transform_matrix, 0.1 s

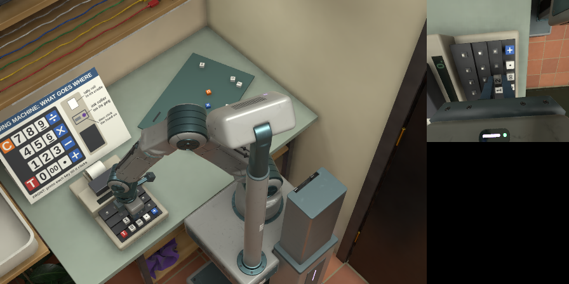R 299 323 73, 0 0 -100, -100 0 0, 18. Base. Camera -530 623 1674, 45 -35 -82, -65 -76 -3
matrix: 0.000 -1.000 0.000 0.299 -1.000 0.000 0.001 0.323 -0.001 0.000 -1.000 0.073; gripper: 0.018
base: 0.000 0.000 0.000

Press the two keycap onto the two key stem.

matrix: 0.000 -1.000 0.000 0.299 -1.000 0.000 0.002 0.323 -0.002 0.000 -1.000 0.066; gripper: 0.009
